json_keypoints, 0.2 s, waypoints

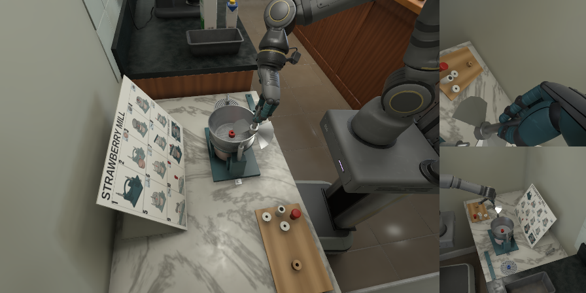R 461 82 293, 27 10 -96, -8 99 8, 3, tips 13 30 104, 21 44 105, 5 47 105. Base. Camera 566 455 666, -2 -60 -80, -100 0 3
{"arm": {"points": [428.9, 70.5, 408.0, 462.2, 70.8, 292.2, 460.5, 93.9, 294.1], "thumb": [12.9, 29.6, 104.0], "index": [20.6, 43.8, 105.4], "middle": [5.0, 46.9, 105.2]}, "base": [0.0, 0.0, 0.000]}

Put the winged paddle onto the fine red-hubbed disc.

{"arm": {"points": [451.5, 18.0, 388.6, 485.7, 15.9, 273.2, 486.3, 35.8, 274.7], "thumb": [14.5, 41.7, 99.7], "index": [18.4, 36.8, 102.6], "middle": [4.4, 40.5, 102.1]}, "base": [-0.1, 0.0, 0.000]}
